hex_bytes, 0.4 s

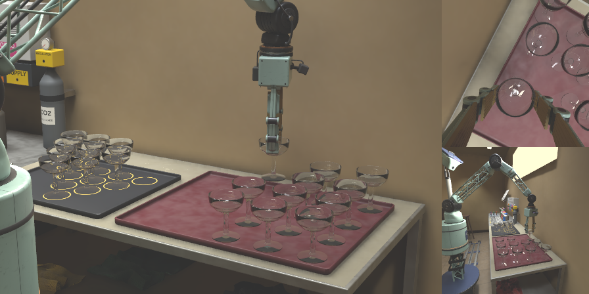R 149 517 1911, 0 100 1, -17 1 -99, 81. Base. Camera 1459, 0 27 96, 100 -1 0

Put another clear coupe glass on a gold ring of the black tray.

33A74376B800800800980800800800
